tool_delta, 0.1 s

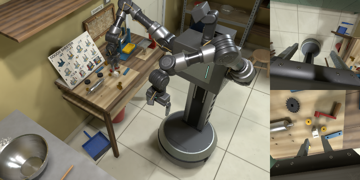R -213 1108 1279, 0 100 0, 53 0 85, 41. L 76 885 691, 0 100 0, -75 0 66, 110. Base. Camera 1213, -4 73 68, 100 5 0

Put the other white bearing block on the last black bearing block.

R503502500500500500500 L500500500 B500500500
